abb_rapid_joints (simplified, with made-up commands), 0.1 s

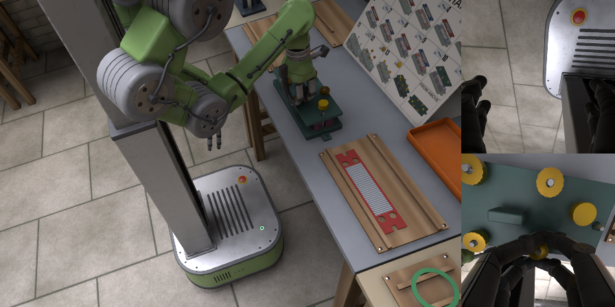R joints -24 -58 82 85 127 138 -129, 316 -96 882, 0 -1 -100, 17 -99 1, 0, tips 20 2 141, 18 7 147, -18 1 143, -18 -6 146. L joints -16 -42 19 68 17 -72 128, 66 215 525, -24 12 -96, -2 -99 -12, 126, tips 18 74 147, 18 -74 147, -18 -74 147, -18 74 147. Torso joints 715. Base. Camera 22 -769 1601, 7 62 -78, 94 -29 -15
T_ROB_R: MoveAbsJ [-23.5,-58.5,81.6,84.8,126.8,138.4,-129.2], v10, fine, tool0;
T_ROB_R: g_MoveTo 0.0;
T_ROB_R: Set_thumb [19.6,2.1,141.0];
T_ROB_R: Set_index [18.4,7.3,146.8];
T_ROB_R: Set_middle [-18.4,1.4,142.9];
T_ROB_R: Set_ring [-18.4,-6.0,145.7];
T_ROB_L: MoveAbsJ [-16.4,-41.6,19.0,68.1,16.7,-72.0,128.4], v10, fine, tool0;
T_ROB_L: g_MoveTo 126.1;
T_ROB_L: Set_thumb [18.4,74.0,146.6];
T_ROB_L: Set_index [18.4,-74.1,146.5];
T_ROB_L: Set_middle [-18.4,-74.1,146.6];
T_ROB_L: Set_ring [-18.4,74.1,146.5];
Set_torso [715.5];
Set_base [0.0,0.0,0.0];

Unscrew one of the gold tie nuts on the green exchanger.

T_ROB_R: MoveAbsJ [-23.2,-59.8,83.6,83.9,127.5,137.8,-152.4], v80, fine, tool0;
T_ROB_R: Set_thumb [18.5,21.5,127.1];
T_ROB_R: Set_index [18.4,-34.3,112.3];
T_ROB_R: Set_middle [-18.4,-33.1,115.5];
T_ROB_R: Set_ring [-18.4,33.6,113.6];
T_ROB_L: MoveAbsJ [-16.5,-42.1,19.4,68.7,16.9,-72.5,128.6], v30, fine, tool0;
Set_torso [713.2];
Set_base [0.2,0.1,0.0];
